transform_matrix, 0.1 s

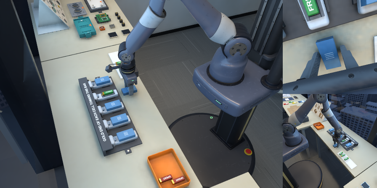R 412 -251 16, -1 0 -100, -20 -98 0, 47. Base. Camera 863 532 933, -38 -57 -73, -83 55 0
matrix: 0.981 -0.196 -0.009 0.412 -0.196 -0.981 0.005 -0.251 -0.010 -0.003 -1.000 0.016; gripper: 0.047
base: 0.000 0.000 0.000

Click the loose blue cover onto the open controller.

matrix: 0.981 -0.196 -0.008 0.411 -0.196 -0.981 0.004 -0.250 -0.009 -0.002 -1.000 0.015; gripper: 0.024
